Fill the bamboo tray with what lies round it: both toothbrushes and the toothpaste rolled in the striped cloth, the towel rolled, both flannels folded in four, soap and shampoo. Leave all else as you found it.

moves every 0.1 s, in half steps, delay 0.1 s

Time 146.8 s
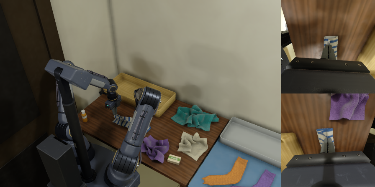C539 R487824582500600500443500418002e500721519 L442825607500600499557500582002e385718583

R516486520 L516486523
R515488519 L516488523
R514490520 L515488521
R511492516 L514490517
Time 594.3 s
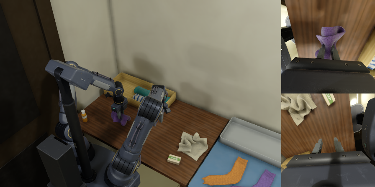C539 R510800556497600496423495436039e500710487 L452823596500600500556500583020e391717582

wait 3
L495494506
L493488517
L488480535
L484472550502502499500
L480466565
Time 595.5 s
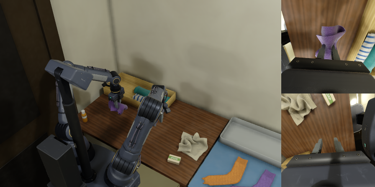C539 R510800556497600496423495436039e500710487 L446813615501600502557498582020e384717582

L478470591503500498500
L480476587504500499500
L484484582504502499500
L489492578506500498500
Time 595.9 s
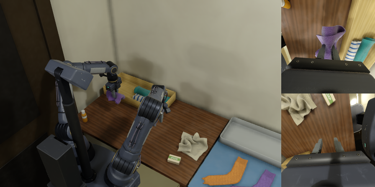C539 R510800556497600496423495436039e500710487 L442807634502600503557496582020e383720586

L494496579505500497500
L498500582505500497500
L500500585507500495500
L499502586507500495500
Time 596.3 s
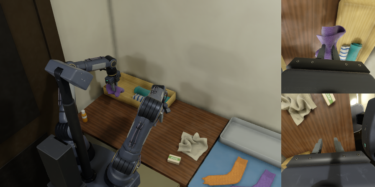C539 R510800556497600496423495436039e500710487 L440806651504600506557493582020e386726593

L501500582507500495500
L503502578507500495500
L506502569
L505502557504500499500
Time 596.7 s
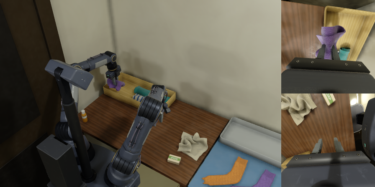C539 R510800556497600496423495436039e500710487 L441807669507599509556488582020e390735601

L507504546504500499500
L507508531
L506514523500500500500
L505522518498500501500
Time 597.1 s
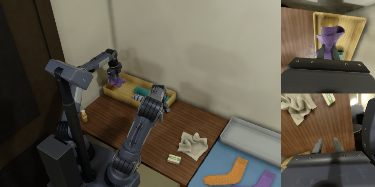C539 R510800556497600496423495436039e500710487 L442808679507599511556487582020e396744606

L506530515497500502500
L504532512497500502500
L503534508495500503500
L501536502495500503500
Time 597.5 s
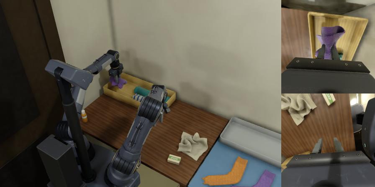C539 R510800556497600496423495436039e500710487 L443814683506599509557490582020e401752609

L501538497495500503500
L498540497496500505500
L498540497495500506500
L501532497493500505500
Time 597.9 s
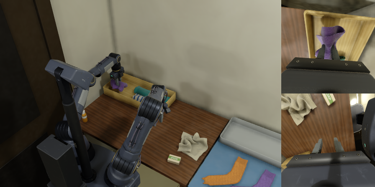C539 R510800556497600496423495436039e500710487 L443822683503600505557494582020e404758612

L501520497
L498510497
L498502497500500500506
hold
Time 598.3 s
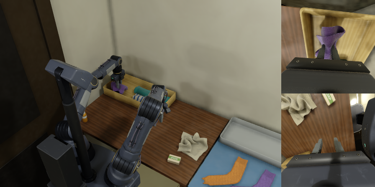C539 R510800556497600496423495436039e500710487 L443827683501600502557498582020e406763613

hold
hold
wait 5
L498496497498500501500
hold
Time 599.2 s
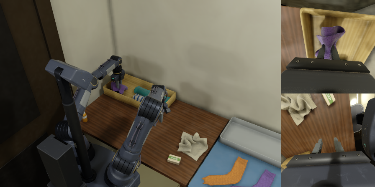C539 R510800556497600496423495436039e500710487 L443828683501600502557498582020e406764613

hold
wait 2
L499500496
L501504494
L500506493
